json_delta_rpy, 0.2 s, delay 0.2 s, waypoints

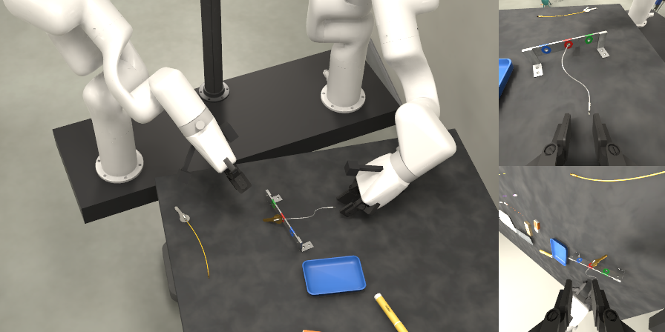R 423 -140 150, 56 37 -74, -81 6 -58, 26. L 498 110 32, -19 -68 -71, -96 28 -1, 30. Camera 1507 -576 1560, -60 26 -76, 39 92 0

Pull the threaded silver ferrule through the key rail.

{"right": {"position": {"x": -0.1, "y": -0.1, "z": 0.0}, "rotation": {"roll": -0.6, "pitch": 0.5, "yaw": 0.1}}, "left": {"position": {"x": 2.4, "y": 8.6, "z": 38.2}, "rotation": {"roll": -0.4, "pitch": 0.3, "yaw": 0.5}}}
